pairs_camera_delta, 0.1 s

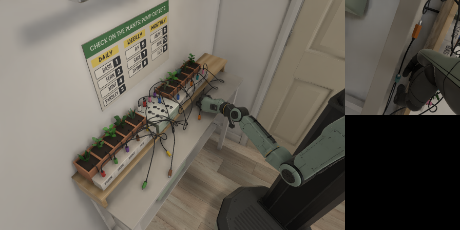R 198 -87 1286, 0 -44 90, -100 0 0, 12, tips 22 34 129, 24 79 130, 8 52 90, -13 48 80. Base. Camera 884, 0 -70 -72

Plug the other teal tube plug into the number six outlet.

position x=-3 y=+3 z=+10 grip=-2 thumb thumb_x=+0 thumb_y=+2 thumb_z=+0 index index_x=+0 index_y=-3 index_z=+0 middle middle_x=+0 middle_y=+0 middle_z=+0 ring ring_x=+0 ring_y=+0 ring_z=+0 | base forward=+0 left=+0 turn_left=+0.0
